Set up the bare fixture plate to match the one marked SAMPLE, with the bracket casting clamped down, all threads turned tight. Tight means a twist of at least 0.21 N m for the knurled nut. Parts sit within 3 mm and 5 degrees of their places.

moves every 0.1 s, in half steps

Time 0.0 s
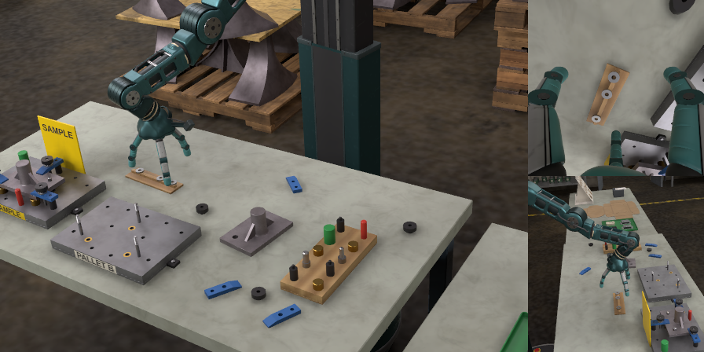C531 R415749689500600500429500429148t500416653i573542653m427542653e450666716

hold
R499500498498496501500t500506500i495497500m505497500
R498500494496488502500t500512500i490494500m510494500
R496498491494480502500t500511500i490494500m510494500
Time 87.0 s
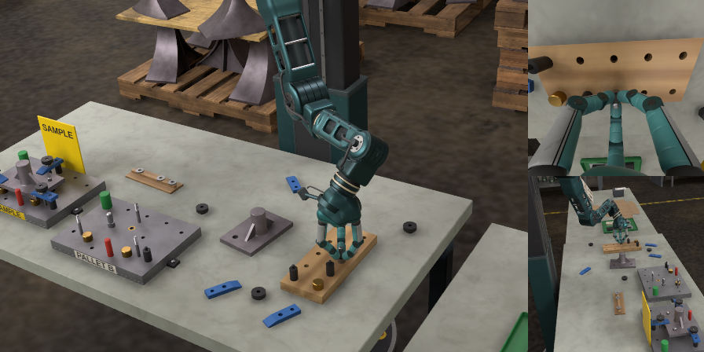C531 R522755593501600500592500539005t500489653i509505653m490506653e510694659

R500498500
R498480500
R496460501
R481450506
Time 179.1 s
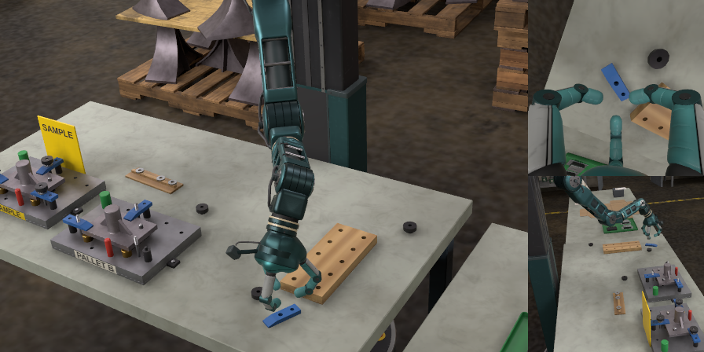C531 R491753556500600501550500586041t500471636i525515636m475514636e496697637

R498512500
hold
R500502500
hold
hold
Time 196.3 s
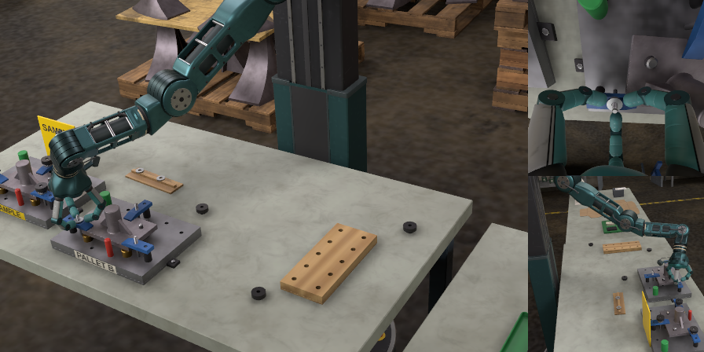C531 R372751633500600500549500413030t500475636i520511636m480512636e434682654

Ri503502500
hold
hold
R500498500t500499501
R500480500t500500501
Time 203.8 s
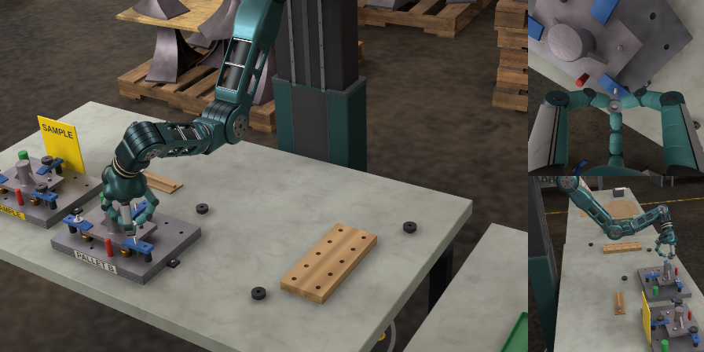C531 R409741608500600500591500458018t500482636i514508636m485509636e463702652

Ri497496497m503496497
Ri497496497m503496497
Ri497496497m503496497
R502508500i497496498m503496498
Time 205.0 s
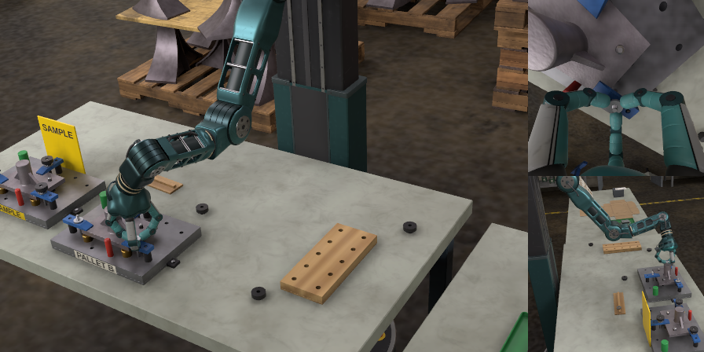C531 R410751608500600500591500458017t500482636i514508635m485509635e464703653

Ri498496498m503496498
Rt500504498i498496498m502496498
Ri498496498m502496498
Ri498496498m502496498
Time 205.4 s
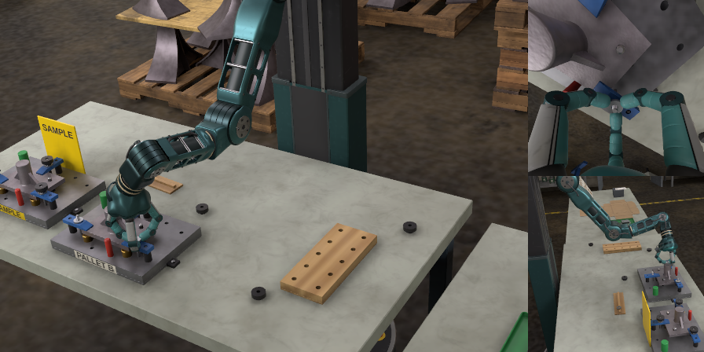C531 R410751608500600500591500458017t500482636i514508636m485509636e464703653

Rt500502499i499498499m501498499
Rt500499500i499500500m501500500
Ri501500500m499500500
Rt500498500i501501500m499501500
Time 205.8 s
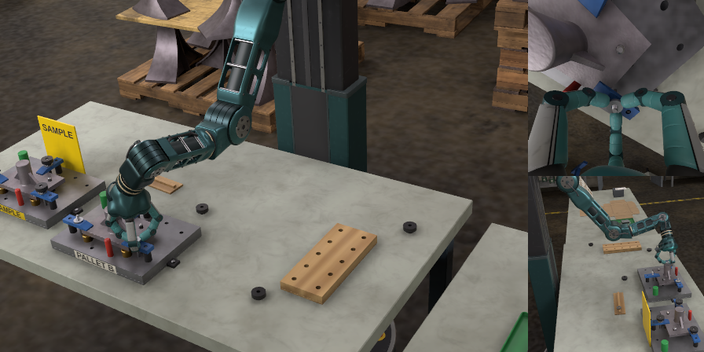C531 R410751608500600500591500458020t500481636i515509636m484509636e464703653

Rt500498500i502501500m498501500
Rt500497500i503501500m498501500
Rt500494500i506504500m495503500
hold
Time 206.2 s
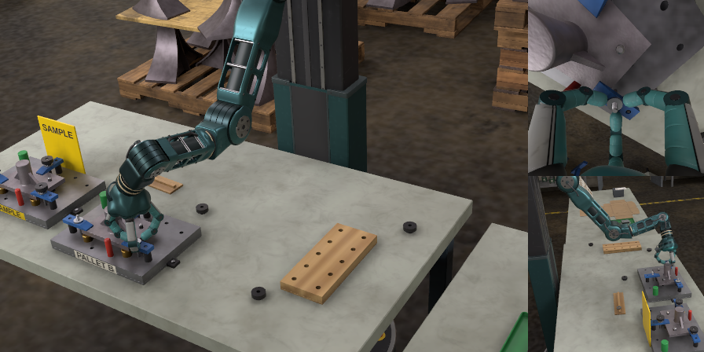C531 R410751608500600500591500458029t500476636i519511636m481511636e464703653

Rt500497500
hold
Ri501501500m499501500
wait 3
R500486500
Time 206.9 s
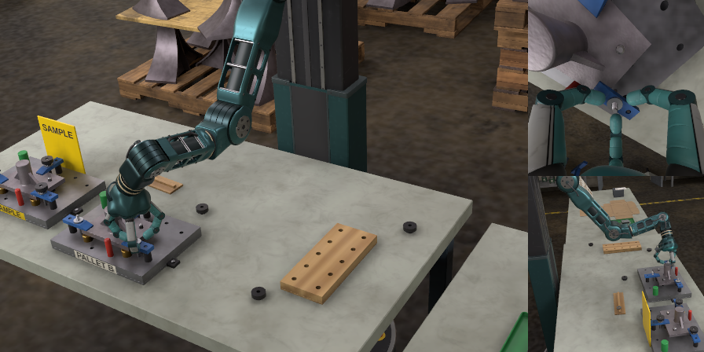C531 R410751608500600500591500458034t500474636i522513636m478513636e464703653

R500464500
R499446506
R498438517500504498500
R495446542500510498500
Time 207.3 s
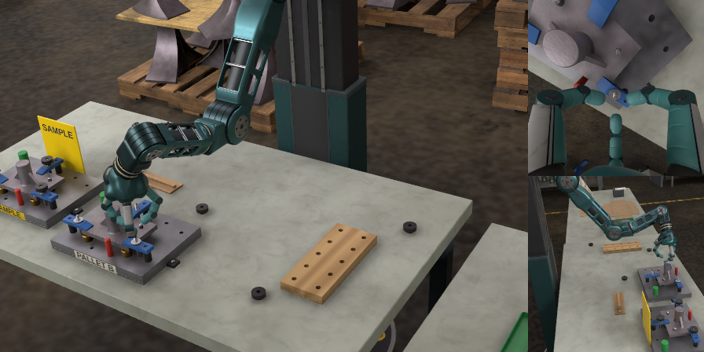C531 R409740610500600500590500457035t500474636i522513636m478513636e463703653

R490464572502516500500
R488486599502522500500
R484498612502524500500
R483504617500526500500
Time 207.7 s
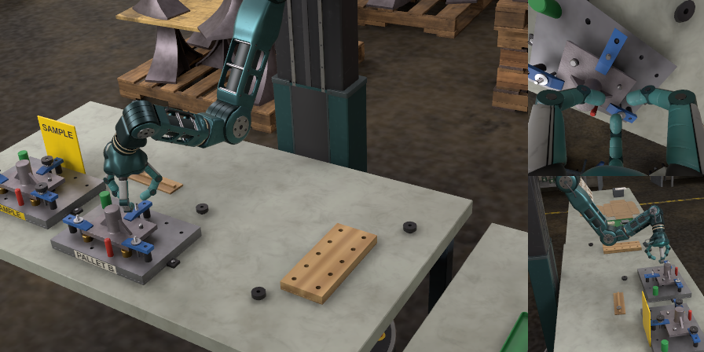C531 R407737630500600500583500444035t500474636i522513636m478513636e463707662

R483506617500526500500
R486506618502526500500
R484506619502526500500
R483506617502526500500
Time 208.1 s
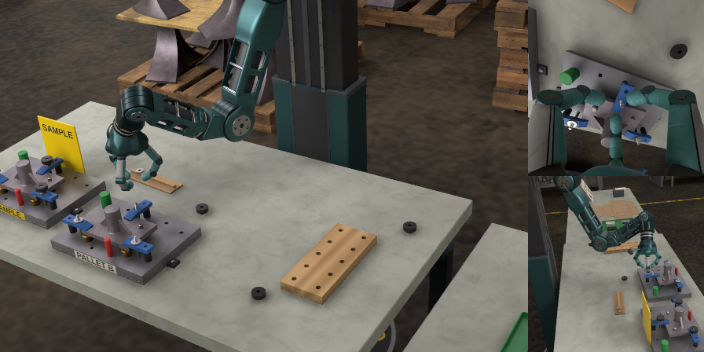C531 R404738655500600499570500429035t500474636i522513636m478513636e464711673

R483506617502526500500
R483506617502526500500
R483506617502526500500
R483506617502526500500
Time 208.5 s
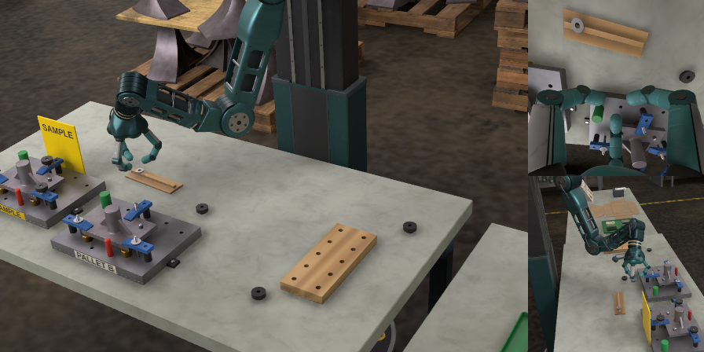C531 R401739679501600500556499417035t500474636i522513636m478513636e465713682

R485506616502526502500
R485510614502526502500
R484518610502524502500
R487532589500520500500
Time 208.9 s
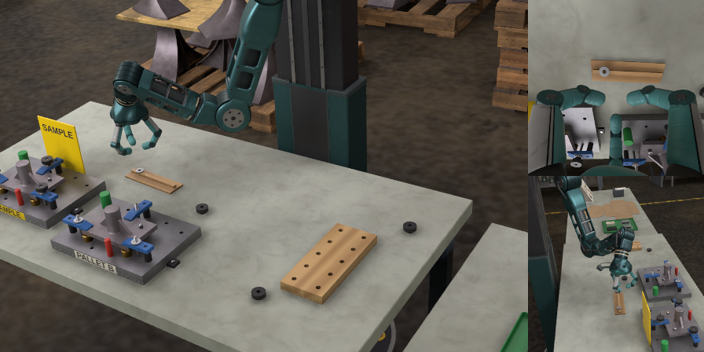C531 R398742702500600500541500409035t500474636i522513636m478513636e464714690

R492550557500514500500
R496552528
R500542508
R500526500502500502500
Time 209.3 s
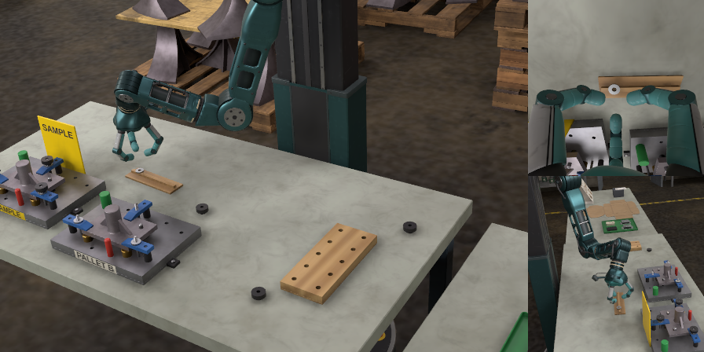C531 R397752707500600500537499407035t500474636i522513636m478513636e466714692

R502516498
R500508498
hold
hold
R500500500
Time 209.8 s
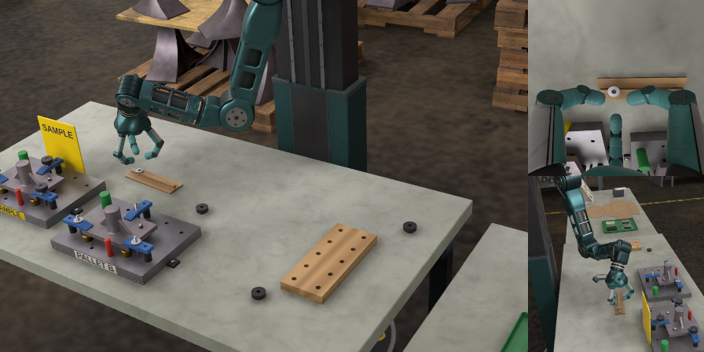C531 R397753707500600500537500407035t500474636i522513636m478513636e467715692

hold
R498510500t500502500i499499500m501499500
R492526502t500504499i496498498m504498498
R493540504t500501500i499499500m501499500
R495546503
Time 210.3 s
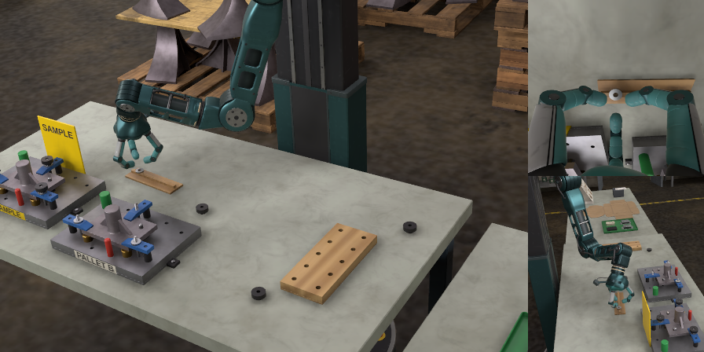C531 R396758707500600500537500407029t500477636i520511635m480512635e467715692

R500542500
R500532500
R500520500
hold
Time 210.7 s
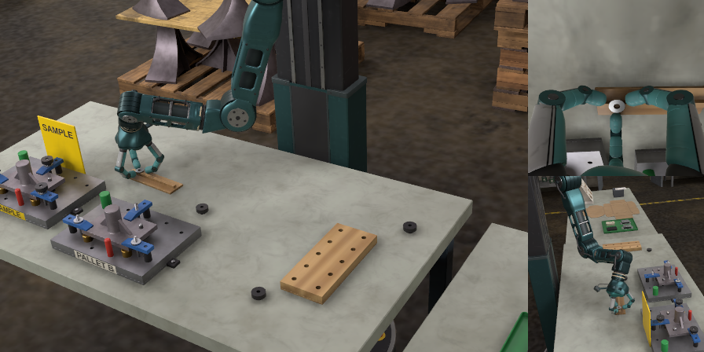C531 R396765708500600500537500407031t500476636i521512636m479512636e468715693

hold
hold
Rt500505501i496498501m504498501
Rt500509501
Rt500504500i496498500m504498500
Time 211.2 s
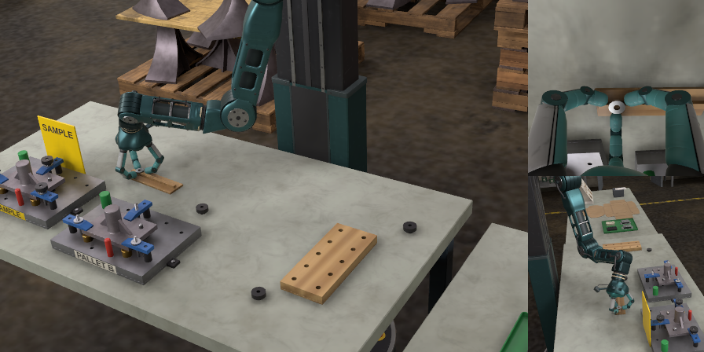C531 R396765708500600500537500407025t500480637i518511637m481511637e468715693

Rt500504500i495497500m505497500
Rt500499499i499499499m501499499
Rt500501499i497498498m503498498
Rt500503497i495497496m505497496
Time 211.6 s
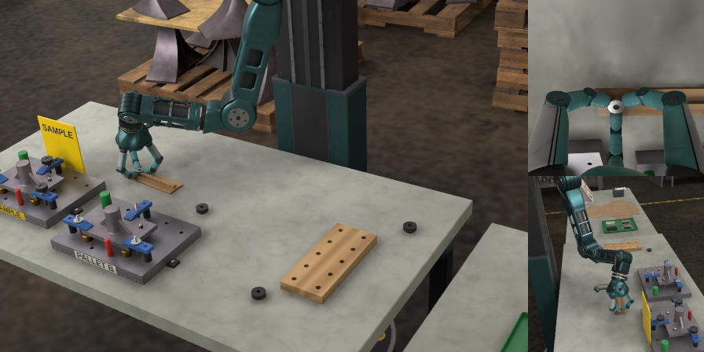C531 R396765708500600500537500407020t500482636i516509636m484509636e468715693

Ri496497497m504497497
R502488498i496497498
R501468494500498500500t500503499
R503450479500492500500
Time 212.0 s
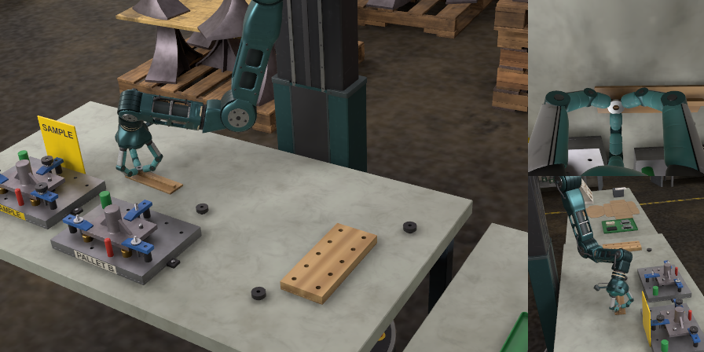C531 R396762707500600500537500407018t500483635i515509636m485509635e468715692

R507444457500486500500
R509448432500478500500
R513452411500470498500
R514456398500466498500
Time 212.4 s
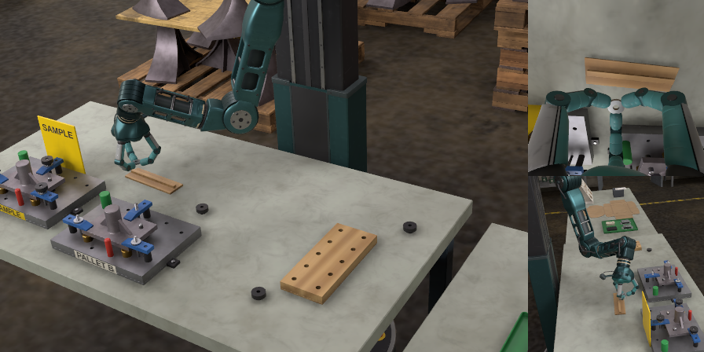C531 R398752695500600501550501414018t500483636i515509636m485509636e468715689

R515458392500464498500
R516458392498462500500
R516458392498462500500
R516458390498464498500
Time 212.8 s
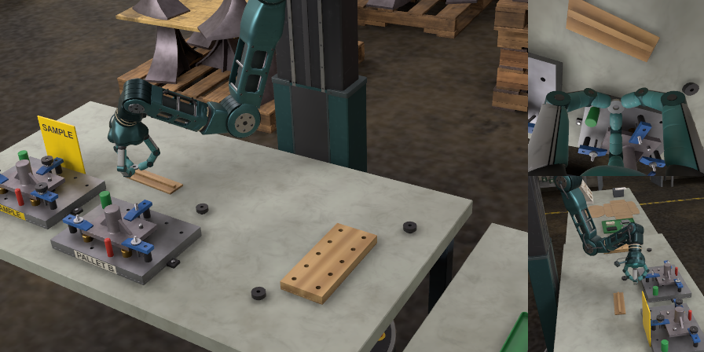C531 R401743672499600501571501430018t500483636i515509636m485509635e468714683

R516458390500464498500
R515462392500464498500
R513472395498464500500
R513490413498470498500
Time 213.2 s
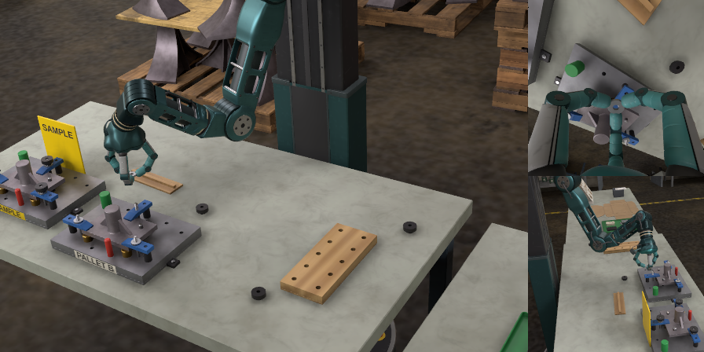C531 R403735650500600501587501450018t500483636i515509636m485509636e465712674

R510514444498480498500
R504526472
R500524492498496500500
R500516498
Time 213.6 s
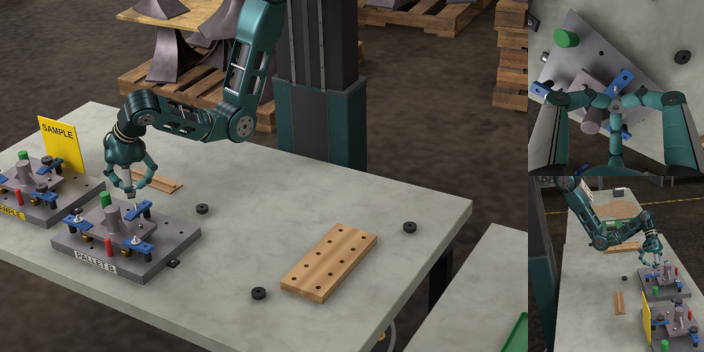C531 R405739642500600500591500458018t500483636i515509636m485509635e466711672

R500510502500500500500
R500506500
R500504500
hold
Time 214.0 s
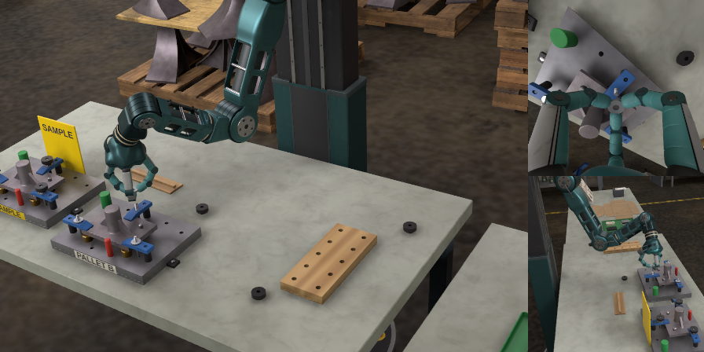C531 R405740642500600500591500458018t500483636i515509636m485509635e467712672

hold
hold
R500514498i496497497
R501530496
R502536498
